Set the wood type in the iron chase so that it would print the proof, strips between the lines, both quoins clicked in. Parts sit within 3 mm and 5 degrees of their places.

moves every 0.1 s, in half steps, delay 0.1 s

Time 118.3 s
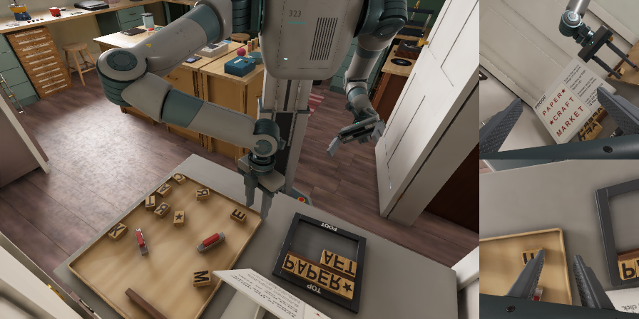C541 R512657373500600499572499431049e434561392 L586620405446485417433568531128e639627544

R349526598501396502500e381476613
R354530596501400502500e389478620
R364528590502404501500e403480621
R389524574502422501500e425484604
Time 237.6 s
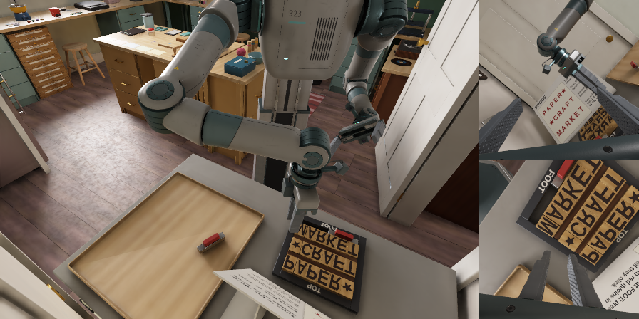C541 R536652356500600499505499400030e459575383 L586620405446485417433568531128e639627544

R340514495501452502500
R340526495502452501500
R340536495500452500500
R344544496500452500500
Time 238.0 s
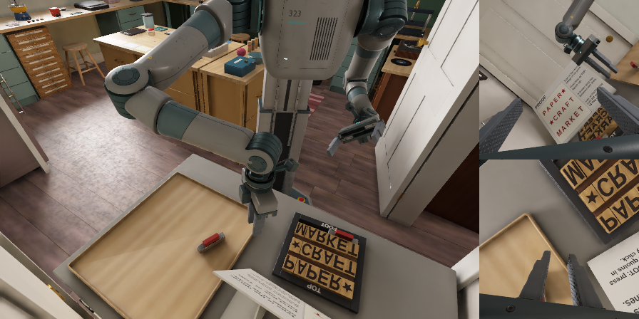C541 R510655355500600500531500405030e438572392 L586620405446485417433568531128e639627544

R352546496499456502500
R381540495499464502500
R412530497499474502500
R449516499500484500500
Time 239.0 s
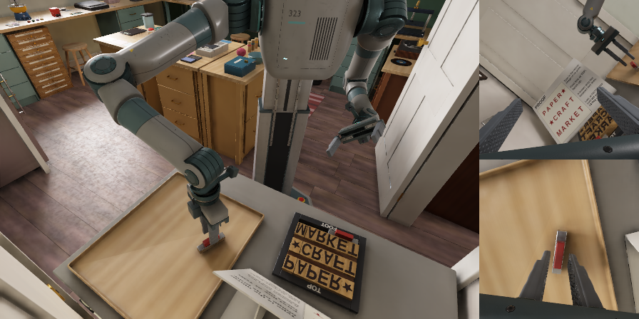C541 R482664353500600500557500418030e421571406 L586620405446485417433568531128e639627544

R504498501
R506498502
hold
hold
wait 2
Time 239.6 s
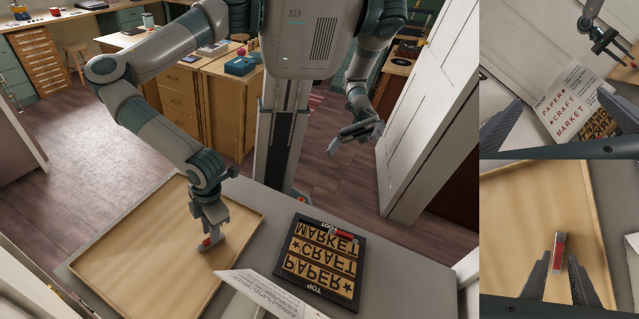C541 R483664353500600500557500418030e421571406 L586620405446485417433568531128e639627544

R499502502499498502500
R499508504
R499518504
R499522504500498500500
R499518502
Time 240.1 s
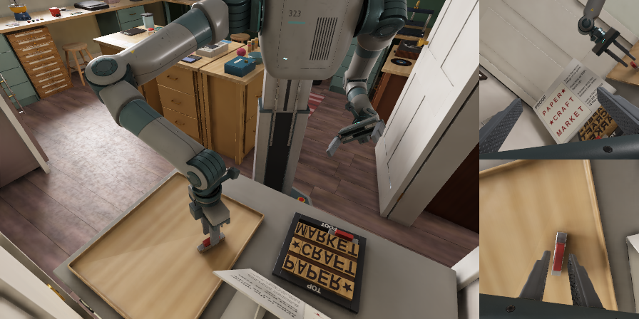C541 R483666353499600500558500418030e421572406 L586620405446485417433568531128e639627544

hold
hold
hold
hold
R501498502500500500470
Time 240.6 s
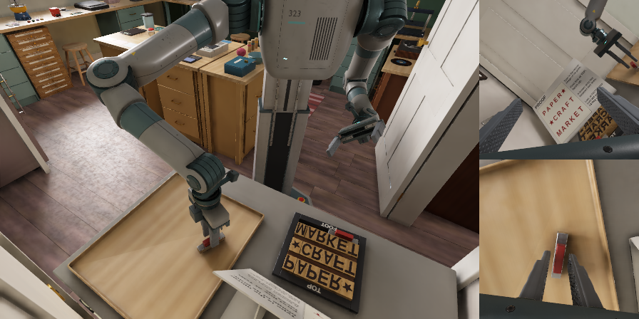C541 R482668353500600500558500419030e422573406 L586620405446485417433568531128e639627544

hold
hold
hold
R501488502
R501470502
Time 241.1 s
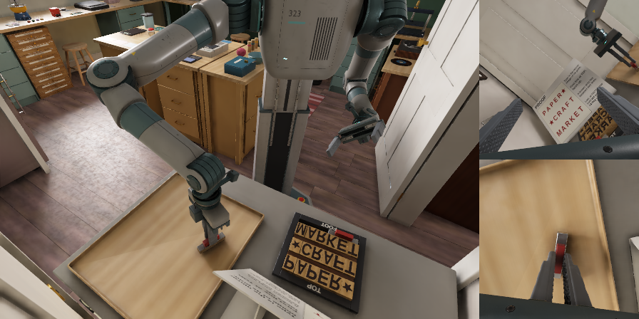C541 R482668353500600500558500419013e422573406 L586620405446485417433568531128e639627544

R512452503500504500500
R531438506500512500500e504472486
R567436514500526500500e522478471
R606442522500540500500e545490454
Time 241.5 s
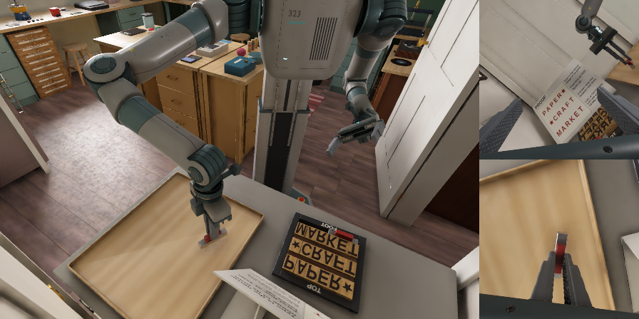C541 R485660354500600500555500417013e421570405 L586620405446485417433568531128e639627544

R639454529500552500500e570506440
R661472535500560500500
R669486535500564500500
R672498538500566500500
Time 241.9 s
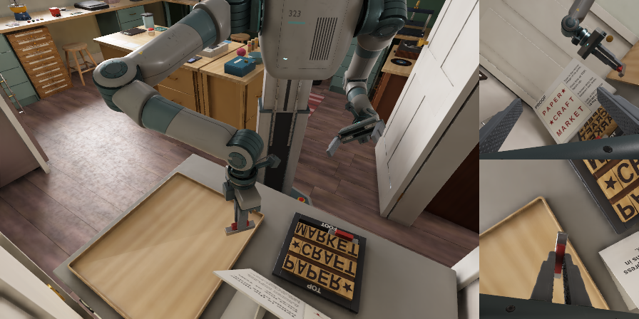C541 R507654358499600500529500404013e430570397 L586620404446485417433568531128e639627544

R672508538498566499500
R674516538499568498500
R670520537499566498500
R664522536499564498500
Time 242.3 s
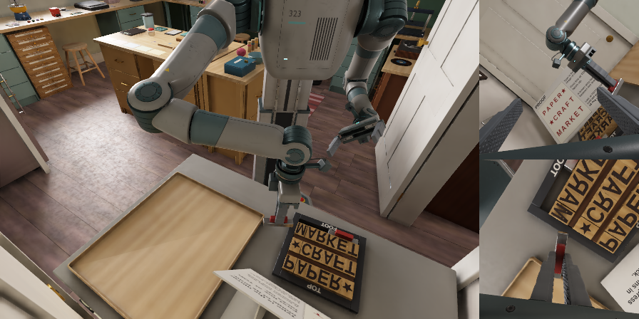C541 R535655364499600500492500400013e451578387 L586620404446485417433568531128e639627544

R645522532498556499500
R613518526498544499500
R576510516498530499500
R539504510
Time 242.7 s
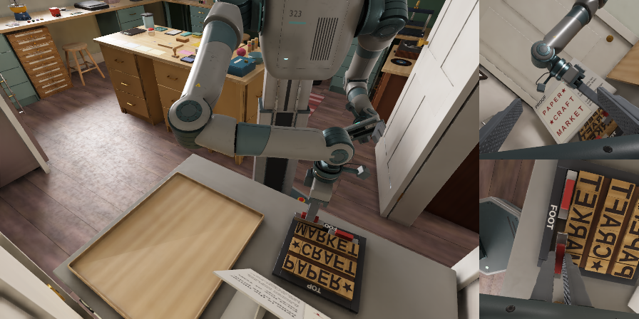C541 R558659369499600500462499407013e473586383 L586620404446485417433567531128e639627544

hold
hold
hold
hold
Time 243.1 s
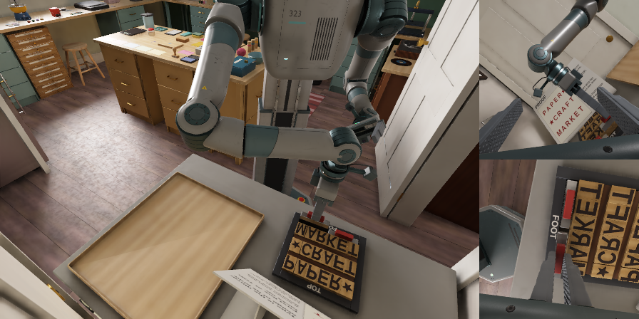C541 R561660370500600500458499409013e477588382 L586620405446485417433568531128e639627544

hold
hold
hold
R496498501
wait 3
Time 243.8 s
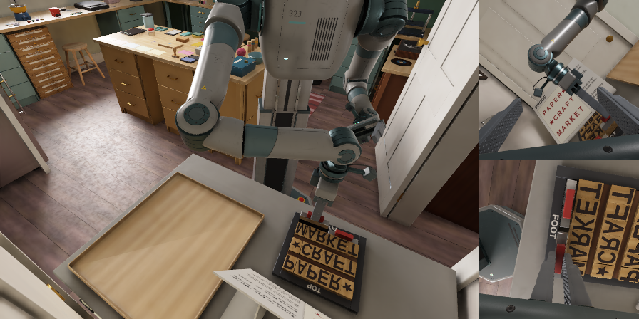C541 R560660370500600500458499409013e477588382 L586620405446485417433568531128e639627544

hold
R502496501500502500500
hold
R504510501
R502524501
R499526498
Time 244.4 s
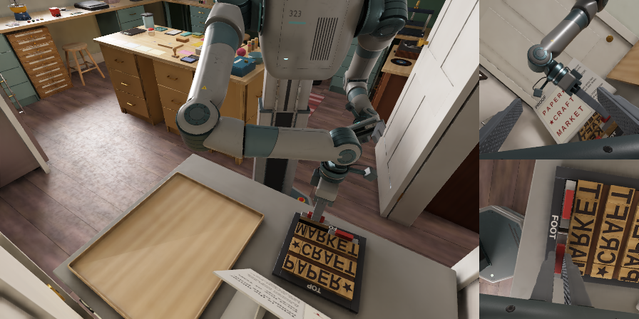C541 R561660369500600500457499410013e477588382 L586620405446485417433568531128e639627544

R497514495501500498500
R495504495
R495500497
R497504497
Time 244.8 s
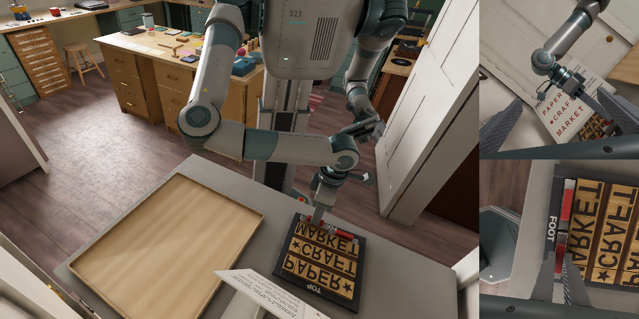C541 R561663368500600500457500410013e477589383 L586620404446485417433568531128e639627544

R498510499
R499514502
R501514504
R500510506
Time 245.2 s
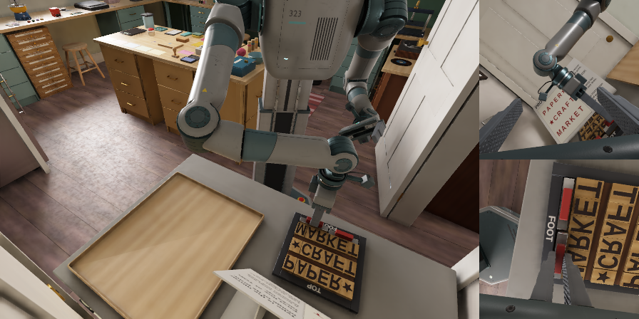C541 R561665368500600500457500410013e477590383 L586620405446485417433568531128e639627544

R500506506
hold
hold
hold
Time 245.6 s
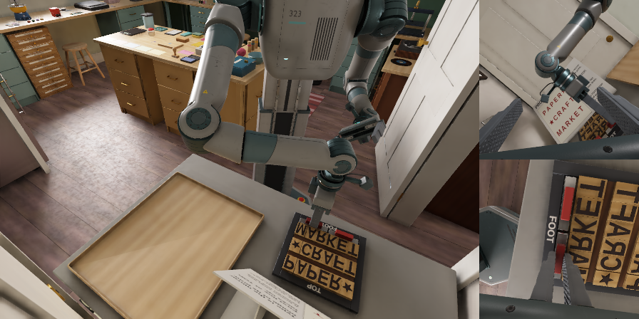C541 R561667369500600500457500410013e478591384 L586620404446485417433568531128e639627544

R499508502
R499518502
R499520502
R499522502
